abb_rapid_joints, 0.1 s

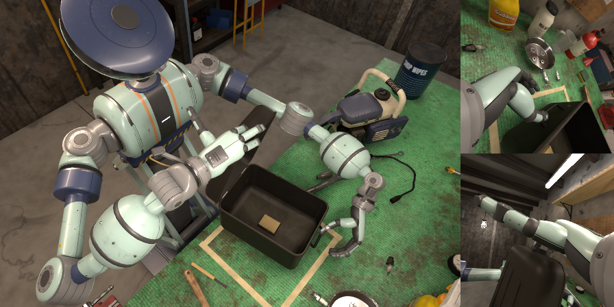R joints 81 44 -49 120 -70 34 -160, 407 18 423, -16 82 -54, 44 55 71, 43, tips 123 19 41, 21 60 126, 4 94 125, -14 63 122. L joints 74 23 -62 40 113 -75 27, 681 107 91, -49 -78 -39, -82 26 51, 52, tips 16 -13 124, 21 -80 125, 4 -80 125, -12 -81 122. Torso joints 394. Camera 716 -354 987, -42 45 -79, 73 68 0
T_ROB_R: MoveAbsJ [80.8,43.8,-49.2,120.4,-69.8,33.5,-160.1], vmax, fine, tool0;
T_ROB_R: g_MoveTo 43.0;
T_ROB_R: Set_thumb [123.3,18.7,41.1];
T_ROB_R: Set_index [21.4,59.6,125.6];
T_ROB_R: Set_middle [4.0,93.8,125.4];
T_ROB_R: Set_ring [-14.0,62.6,121.7];
T_ROB_L: MoveAbsJ [73.6,23.0,-61.7,40.2,113.1,-74.8,26.8], vmax, fine, tool0;
T_ROB_L: g_MoveTo 52.1;
T_ROB_L: Set_thumb [16.1,-13.1,124.4];
T_ROB_L: Set_index [20.9,-80.1,125.4];
T_ROB_L: Set_middle [4.1,-80.4,125.1];
T_ROB_L: Set_ring [-12.4,-81.1,121.6];
Set_torso [393.5];

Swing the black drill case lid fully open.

T_ROB_R: MoveAbsJ [81.5,46.9,-47.3,127.9,-73.6,31.9,-159.7], vmax, fine, tool0;
T_ROB_R: Set_thumb [123.4,18.4,41.7];
T_ROB_R: Set_index [20.7,60.5,126.3];
T_ROB_R: Set_middle [3.9,94.3,125.3];
T_ROB_R: Set_ring [-13.0,60.9,121.4];
T_ROB_L: MoveAbsJ [73.0,23.1,-61.5,39.6,113.1,-74.7,25.3], vmax, fine, tool0;
T_ROB_L: g_MoveTo 37.2;
T_ROB_L: Set_thumb [0.8,-18.2,122.3];
T_ROB_L: Set_index [20.9,-80.3,125.4];
T_ROB_L: Set_middle [4.1,-80.0,125.3];
T_ROB_L: Set_ring [-12.4,-81.3,121.6];
